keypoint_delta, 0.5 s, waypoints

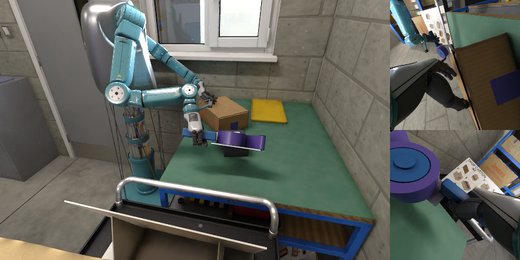R -1 475 700, 5 98 -18, 5 -19 -98, 0, tips 44 73 100, 20 37 99, 7 37 68. L 103 472 1194, 86 46 -21, 21 7 98, 70, tips 14 -4 124, 21 -90 125, 4 -89 125. Base. Camera 1409, -1 49 87, 100 3 0

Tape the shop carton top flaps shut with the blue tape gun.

R513453499509495470522490475t495516485i499494494m501502495 L500506500495501486501503515t509496500i502501501m500500500
